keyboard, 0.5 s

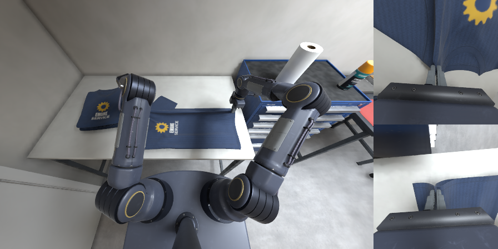R 309 651 527, 0 100 -5, 0 -5 -100, 4. L -320 650 527, 0 100 -5, -1 -5 -100, 3. Base. Head 0 57. Camera 1536, 0 84 54, 100 0 0

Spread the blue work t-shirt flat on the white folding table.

R> r44 s37 k4 x4 L> r44 s36 k3 x3
